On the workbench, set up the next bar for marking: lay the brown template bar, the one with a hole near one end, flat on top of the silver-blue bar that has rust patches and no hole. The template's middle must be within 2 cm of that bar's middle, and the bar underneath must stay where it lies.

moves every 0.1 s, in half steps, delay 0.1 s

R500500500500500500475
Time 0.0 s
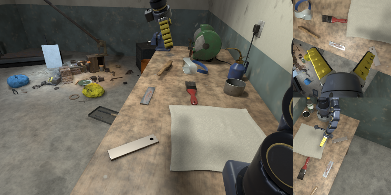C531 R519526390537588530495534406088e510458334

R494506494500498500500
R487518481496494499500
R475534465493490496500
R464548449491488495500
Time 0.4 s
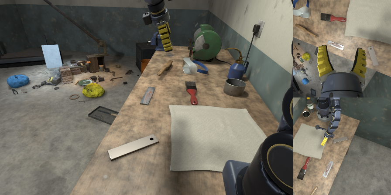C531 R517529387537588530499532405065e508459333

R457556438489484494500
R455562436489482494500
R457564438489484494500
R457564438489484494500
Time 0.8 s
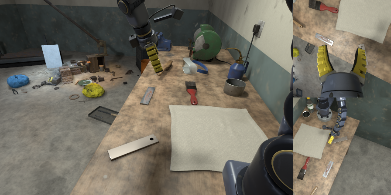C531 R507542374538589528512525404064e500464326

R457566438487482494500
R458566441489482494500
R460568441489484496500
R462570442487484496500
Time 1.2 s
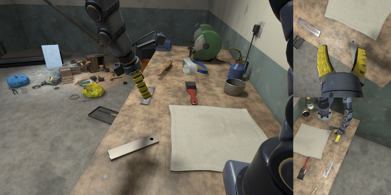C531 R497557360538589525525516405064e489473320

R462574446487482494500
R466578449489482494500
R474580456489484494500
R484578465489486494500
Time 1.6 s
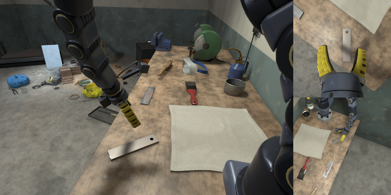C531 R489574348539589522538506408064e479485316

R490562480492488498500
R497544491494490498500
R501524498
hold
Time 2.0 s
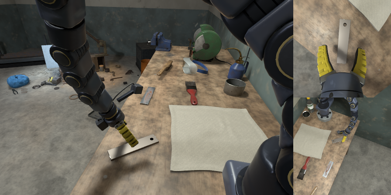C531 R488586345540589521546500411064e474496316

hold
R502502501
R510514503
R519528506
